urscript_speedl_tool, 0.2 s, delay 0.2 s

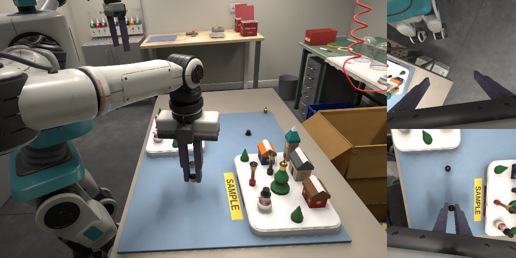R -27 400 456, 1 100 0, 98 -1 -19, 17. L -325 209 1092, 0 100 0, -55 0 83, 128. Base. Camera 473, -3 51 86, 100 6 0

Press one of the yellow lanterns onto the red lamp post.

speedl(in_tool([0.178, -0.125, -0.072, 0.00, 0.01, 0.07]), a=5) # right
rq_move(254) # right
speedl(in_tool([0.000, 0.000, 0.000, 0.00, 0.00, 0.00]), a=5) # left
rq_move(0) # left
set_base([0.000, 0.000, 0.00])
